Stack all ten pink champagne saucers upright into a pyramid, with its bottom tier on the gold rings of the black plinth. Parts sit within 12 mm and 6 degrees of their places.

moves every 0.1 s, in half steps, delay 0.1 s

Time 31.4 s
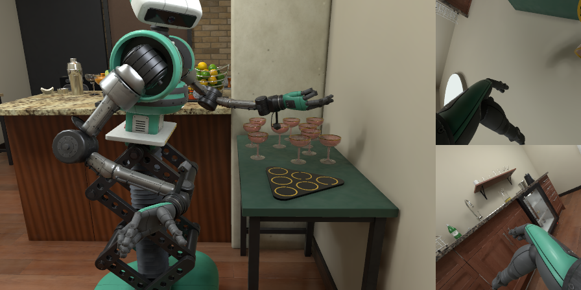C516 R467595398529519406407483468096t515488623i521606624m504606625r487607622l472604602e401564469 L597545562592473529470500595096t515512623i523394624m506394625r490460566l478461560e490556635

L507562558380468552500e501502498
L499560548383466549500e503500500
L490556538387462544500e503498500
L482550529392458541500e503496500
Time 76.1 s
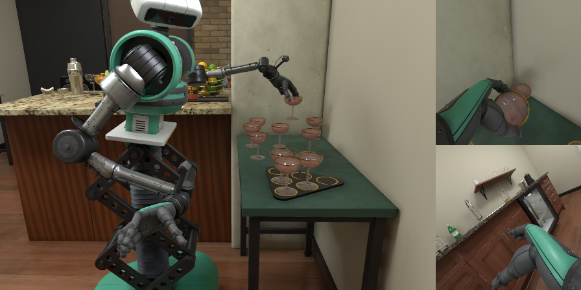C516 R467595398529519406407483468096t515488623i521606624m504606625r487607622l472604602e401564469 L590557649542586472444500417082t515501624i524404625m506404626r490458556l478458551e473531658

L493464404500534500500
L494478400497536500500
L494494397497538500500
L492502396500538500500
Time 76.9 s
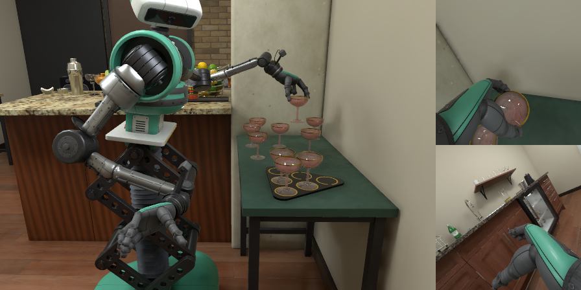C516 R467595398529519406407483468096t515488623i521606624m504606625r487607622l472604602e401564469 L586553604521587455410500457082t515501624i524404625m506404626r490458556l478458551e480536654

L494514397497536500500e531522474
L494516397497536500500
L492518398500536500500
L492520398500536500500
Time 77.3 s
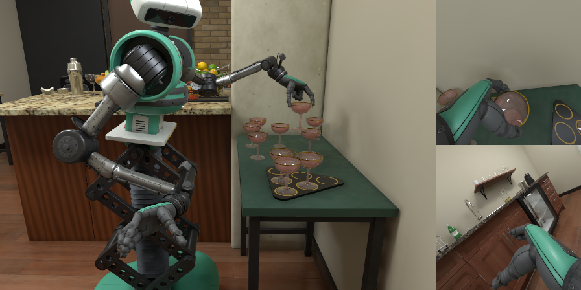C516 R467595398529519406407483468096t515488623i521606624m504606625r487607622l472604602e401564469 L583556581507586450401499484082t515501624i524404625m506404626r490458556l478458551e487542647

L494524397500536500500
L494530400500534500500
L494538402500528500500
L493544407498522499500
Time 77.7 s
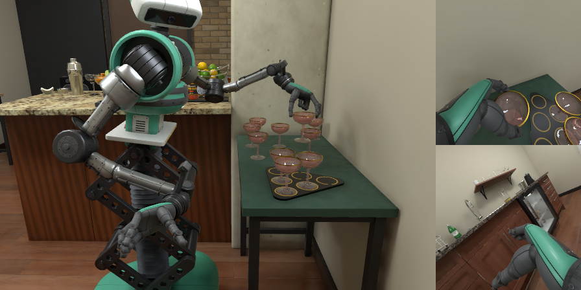C516 R467595398529519406407483468096t515488623i521606624m504606625r487607622l472604602e401564469 L581563559494587451401499510082t515501624i524404625m506404626r490458556l478458551e496547638

L494550418498516499500
L494550431500512500500
L495544447500508500500
L496538458
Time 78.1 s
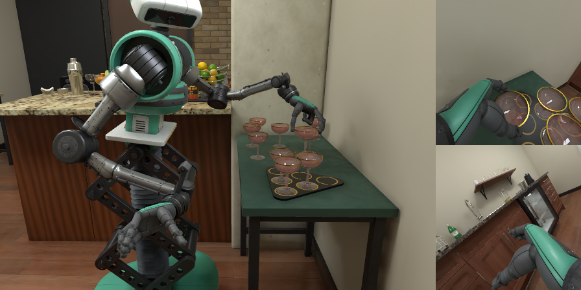C516 R467595398529519406407483468096t515488623i521606624m504606625r487607622l472604602e401564469 L580573542488587451402499522082t515501624i524404625m506404626r490458556l478458551e500553627

L497528472
L497518485
L498508493
hold
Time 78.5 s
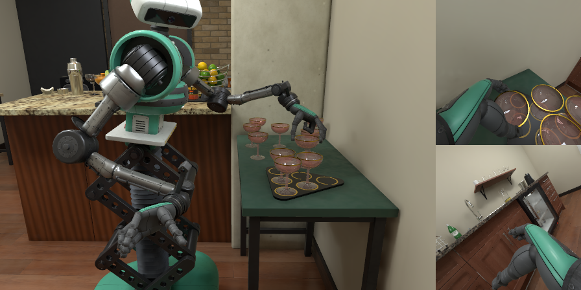C516 R467595398529519406407483468096t515488623i521606624m504606625r487607622l472604602e401564469 L579579537488587451403499523082t515501624i524404625m506404626r490458556l478458551e501556623

hold
L495502496
L492508491
L489512486
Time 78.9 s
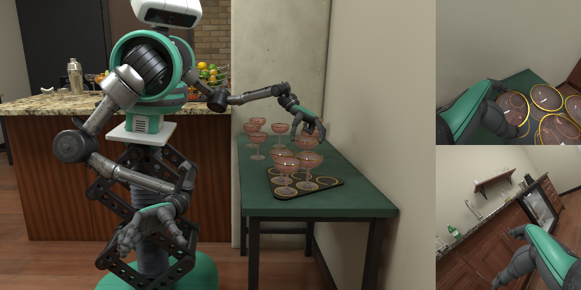C516 R467595398529519406407483468096t515488623i521606624m504606625r487607622l472604602e401564469 L579580536488586451403499522082t515501624i524404625m506404626r490458556l478458551e501556623

L487514484502500501500e498502499
L486516486
L490518490500498500500
L494518495
